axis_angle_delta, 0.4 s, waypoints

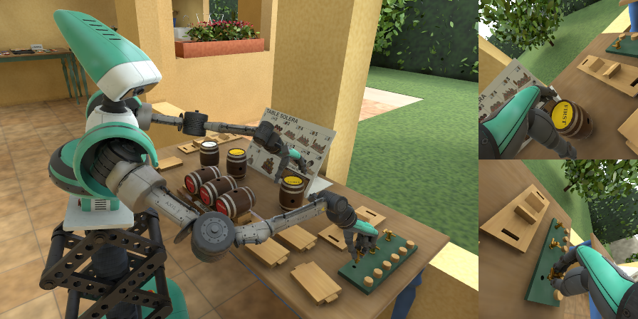R 681 -424 68, 4 -24 -97, 99 11 1, 4, tips 15 36 125, 25 54 126, 7 55 125, -10 42 57, -22 42 51. L 635 -83 155, 8 2 -100, -99 -12 -8, 96, tips 15 15 122, 21 -109 123, 4 -109 124, -12 -109 120, -29 -108 100. Base. Camera 104 -953 712, 31 84 -44, 94 -34 2

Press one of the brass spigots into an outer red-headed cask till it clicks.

right position: 0.0 0.0 1.5; rotation: -0.18 0.98 -0.02 0.1; gripper: 0.0; thumb: 0.3 1.4 -0.4; index: -0.2 -0.7 -0.2; middle: 0.0 -0.5 -0.2; ring: -0.1 0.0 0.0; little: 0.0 0.0 0.0
left position: 0.0 0.0 0.0; thumb: 0.0 0.0 0.0; index: 0.0 0.0 0.0; middle: 0.0 0.0 0.0; ring: -0.1 0.1 0.0; little: 0.0 0.0 0.0
base: 0.0 0.0 0.0
